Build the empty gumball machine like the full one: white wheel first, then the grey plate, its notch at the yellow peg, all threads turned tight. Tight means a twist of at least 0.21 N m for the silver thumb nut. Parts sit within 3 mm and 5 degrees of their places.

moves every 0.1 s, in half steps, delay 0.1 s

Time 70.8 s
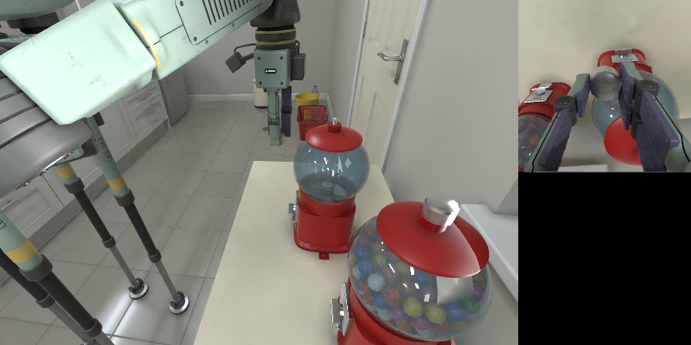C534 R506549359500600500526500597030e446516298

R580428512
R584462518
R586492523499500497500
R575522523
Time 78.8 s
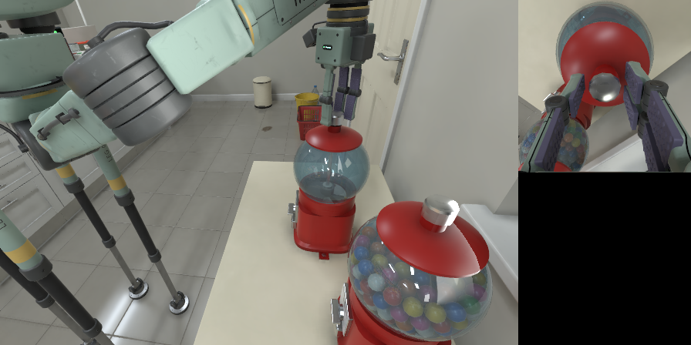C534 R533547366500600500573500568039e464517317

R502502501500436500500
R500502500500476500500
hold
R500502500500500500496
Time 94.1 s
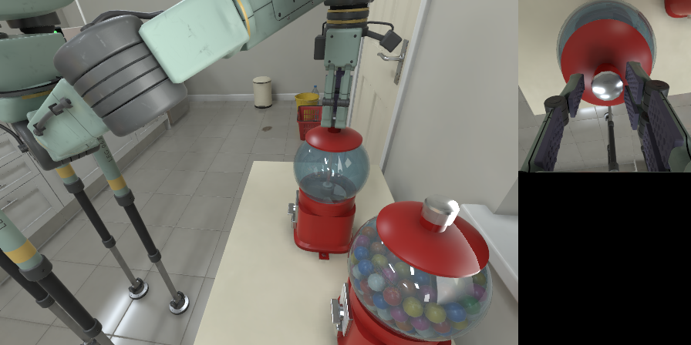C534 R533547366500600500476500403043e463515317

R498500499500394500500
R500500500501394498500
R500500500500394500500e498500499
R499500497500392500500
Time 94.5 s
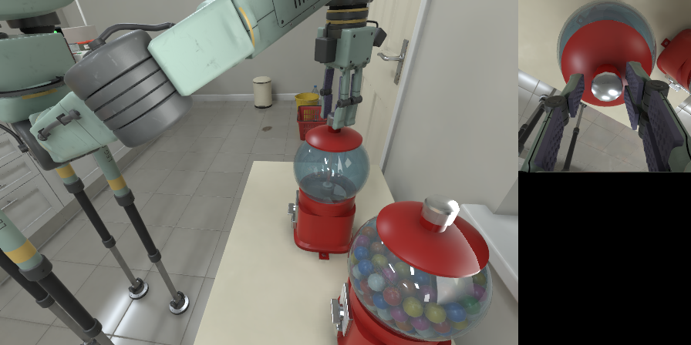C534 R533547366500600500550500413043e464518317

R499500497500392500500
R500502500500394500500
R500500500500394500500e496490500
R500498500500394500500
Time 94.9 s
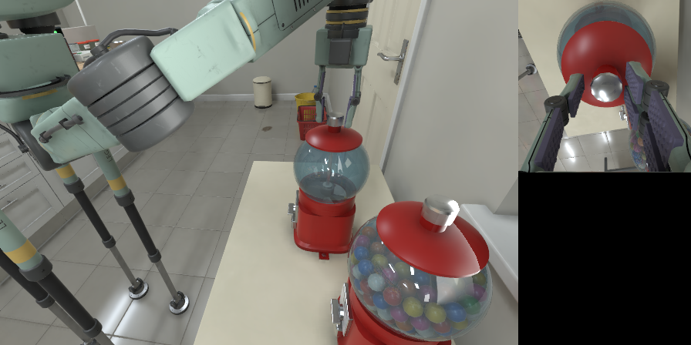C534 R533548366500600500596500473043e465520317

R501498498500396500500
R503502499500394500500
R501502498500394500484e494490498
R500500500500394500500
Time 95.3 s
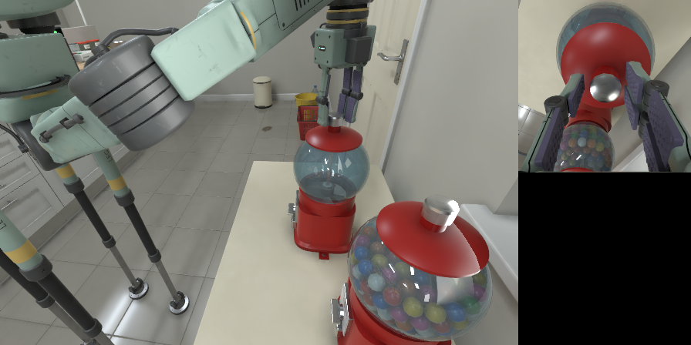C534 R533548366500600500588500548043e465520317

R500498500500400500500
R502500501500436500500
R503500499501476498500
hold
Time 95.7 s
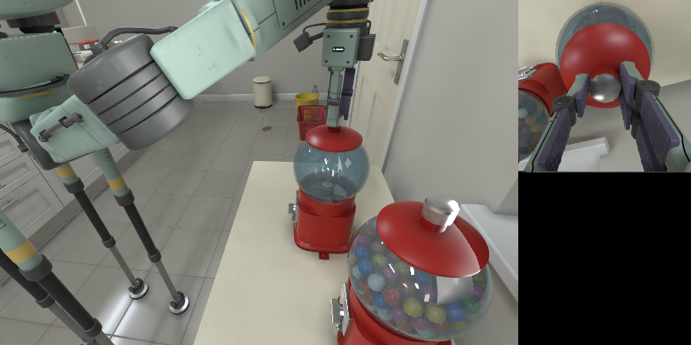C534 R533547366499600500541500591031e465519317

hold
hold
hold
R502500501500544500500
R502500501500586500500
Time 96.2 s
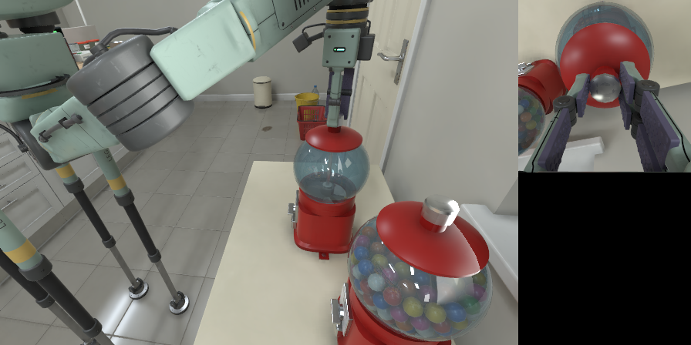C534 R533547366500600500541500591031e465519317

R500500500500608500500
R500500500500606500500
R500500500500580500500
R500500500500552500500
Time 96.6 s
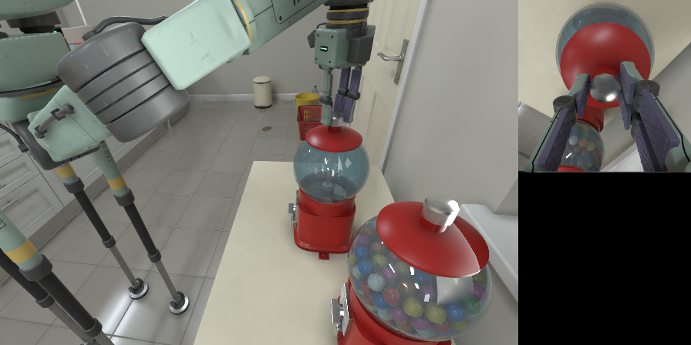C534 R533547366500600500591500541031e463516317

R500500500500538500500
R498500499500536500500
R498500499500536500500
R498500499498540499500
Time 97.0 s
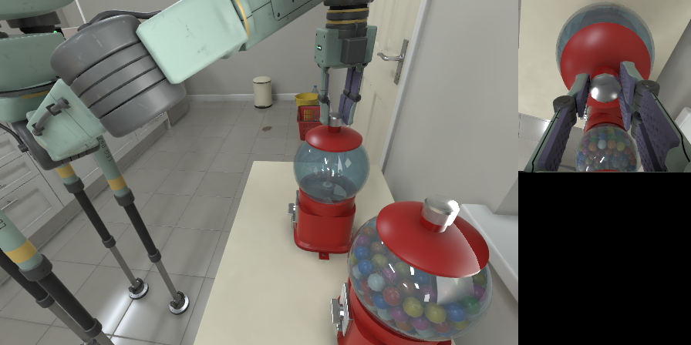C534 R533547366500600501599500513031e463515317

R498500499498564499500
R498502499500588500500
R497502501500604500500e488474504
R497502501500602500500
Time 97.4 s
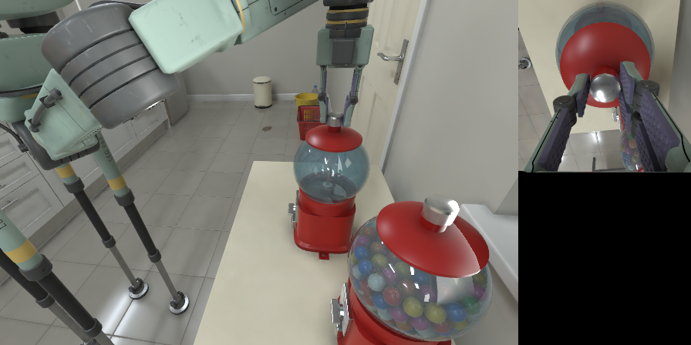C534 R533548366500600500593500463031e462513317

R497502501499580502500
R496500500499552502500
R496500500499540502500
R496500500500534500500
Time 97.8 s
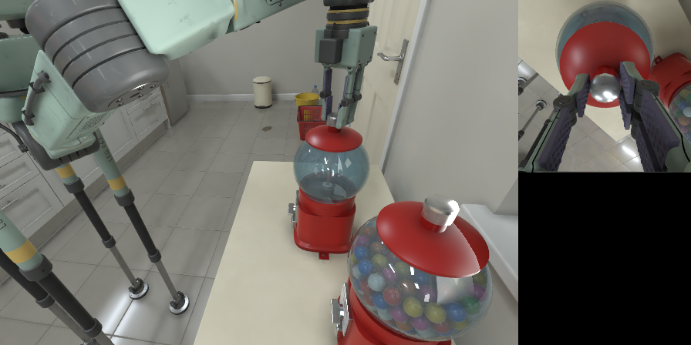C534 R534548366500600500563500422031e460508318

R497500501500534500500
R497500503499540502500e504506502
R497500503499564502500e504510500
R497502503501588503500
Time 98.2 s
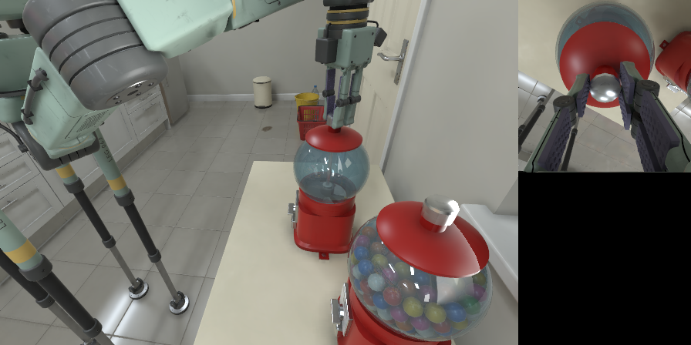C534 R534548366500600500538500407031e459508318

R497502503502602501500e503504499
R497502503500606500500
R497502503500606500500e497494501
R498502504502608501500e503504499
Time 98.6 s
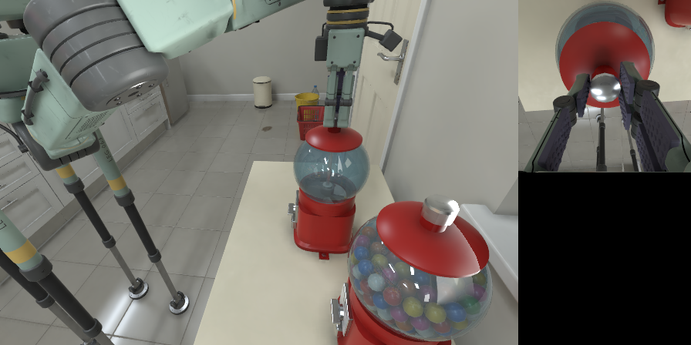C534 R534548366501600500466500406031e459508318

R498502504501606503500
R498502504502606501500e501500503
R498500504502606501500e504508500
R498500504502608501500
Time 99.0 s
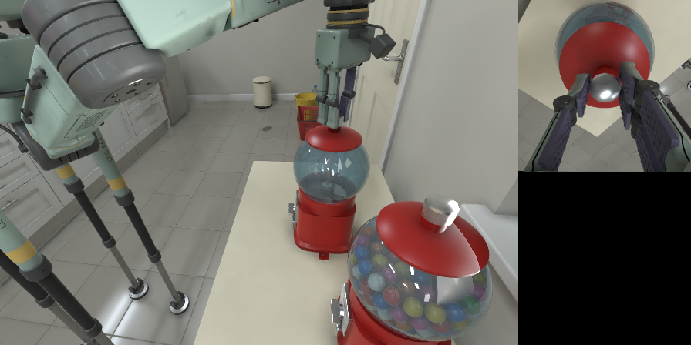C534 R534548366501600500411500455031e459507318

R500500504502608501500e499494502
R500500504500592500512e504506500
R500500504500522500500
R500502504502444501500
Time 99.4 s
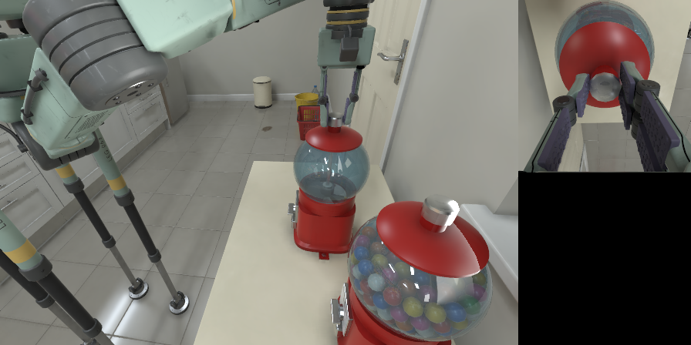C534 R533548366500600500402501522033e460508318

R500500500500402500500
R500500500500394500500
R499500502500392500500
R499502502500394500500
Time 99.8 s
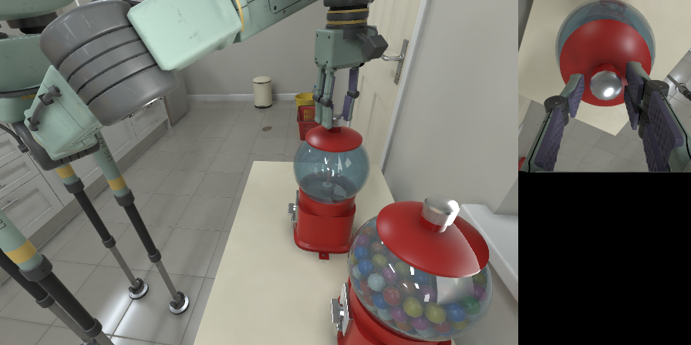C534 R534548366500600500410500456043e461512318

R499500502500392500500
R497500501500394500500
R498500499500392500500
R500500500500394500500
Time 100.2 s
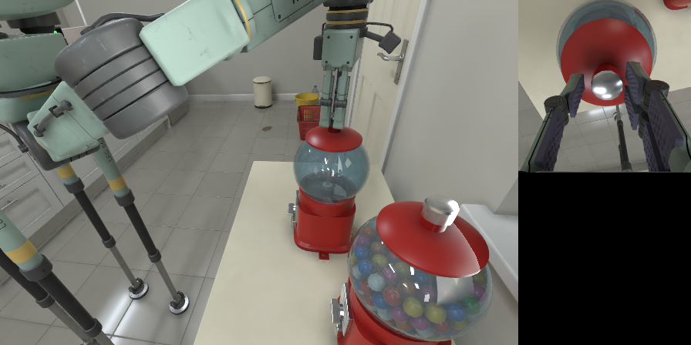C534 R533548366500600500467500406043e463515317

R500500500500394500500e509522499
R498500499498396499500e503508499
R498502499500394500500e496494498
R499500497500394500500
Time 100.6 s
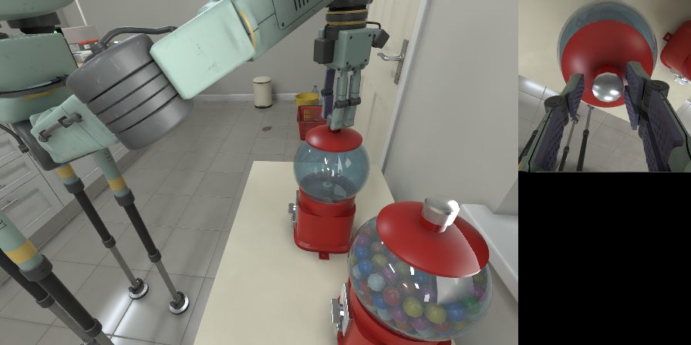C534 R533548366500600500541500409043e464519317

R501500498500394500500
R500500500500392500500e500502500
R500500500500394500500e496492500
R499498497500392500500
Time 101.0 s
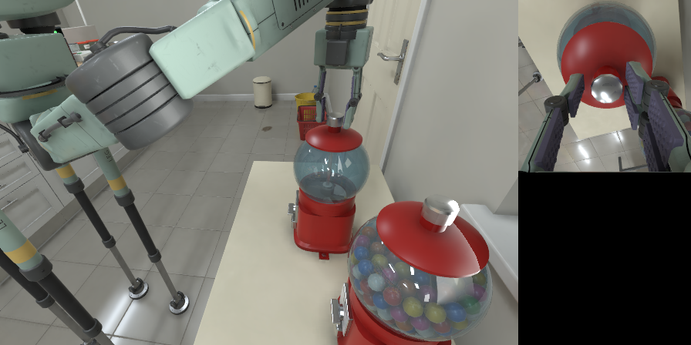C534 R533548366500600500593500463043e464519317

R501500498500392500500
R502502501500392500500e500500500
R500500500500392500500e496490500
R499498497500394500484
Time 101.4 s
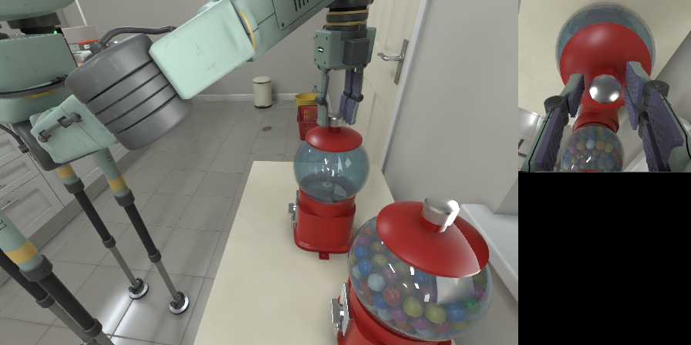C534 R533548366500600500592500539043e464519317

R501500498500394500500
R502502501500400500500e504502502
R502500501500438500500
R500498500500476500500
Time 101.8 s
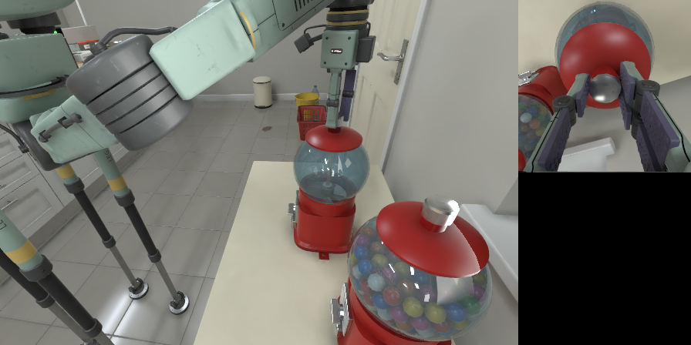C534 R533548366500600500544500590031e464519317

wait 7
R500496500
hold
hold
R500496500500544500500
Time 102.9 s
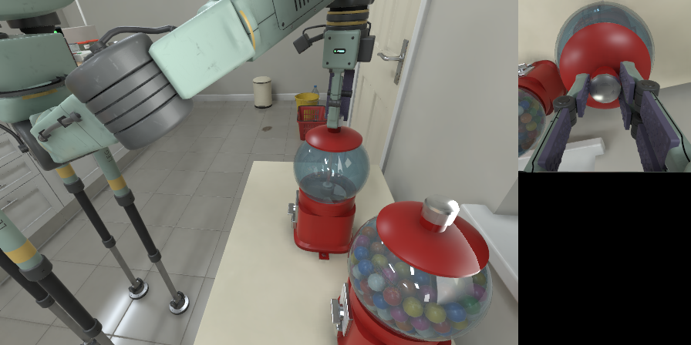C534 R533548366500600500540500592031e464519317

R500496500500586500500
R499496502500608500500
R499496502500604500500
R497496501498606499500
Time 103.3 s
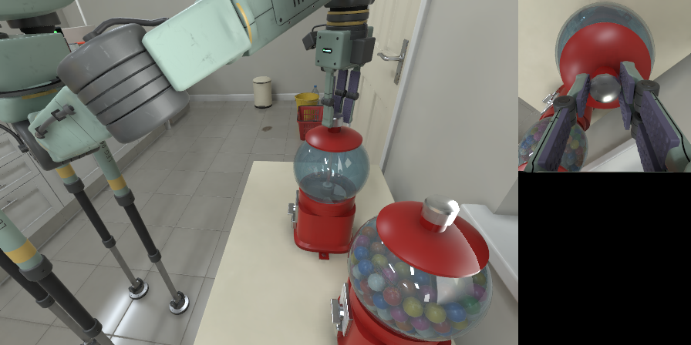C534 R533548366500600500584500554031e463517317

R497496501498606499500
R497496501500608500500
R497496501500606500500
R497496501500606500500
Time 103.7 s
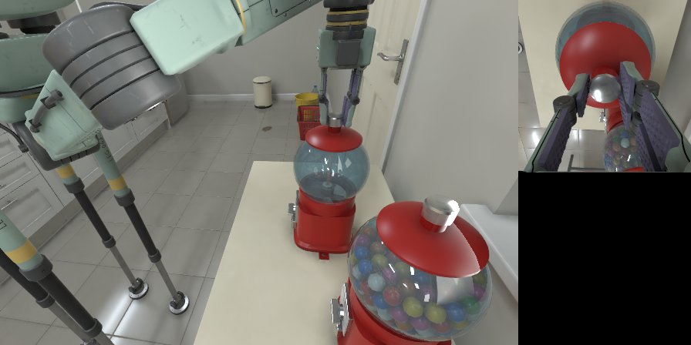C534 R533548366500600500598500481031e462513317

R497498501500606500500
R497498503500606500500
R497498503500606500500e497494501
R497498503500606500500
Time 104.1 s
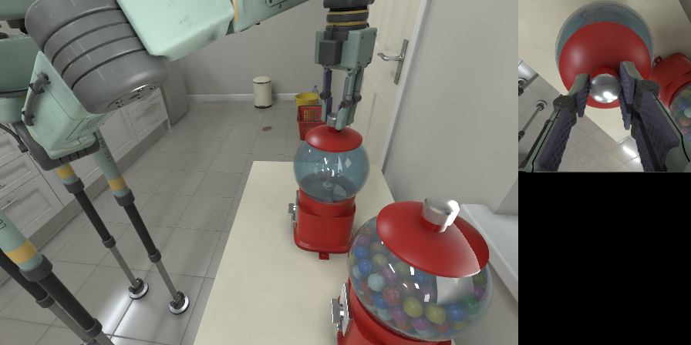C534 R534548366500600500557500418031e460509318

R497498503499606502500e498494504
R497498503501606503500e501502503
R497498503502608501500
R496498505500606500500e502502501
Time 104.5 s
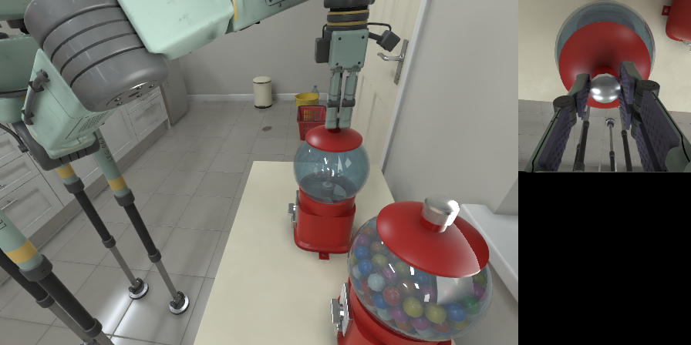C534 R534548366500600500484500401031e460508318

R498498506500606500500e504506500
R498498506502608501500
R498498504502608501500e504504502
R500500500500492500500e500502500
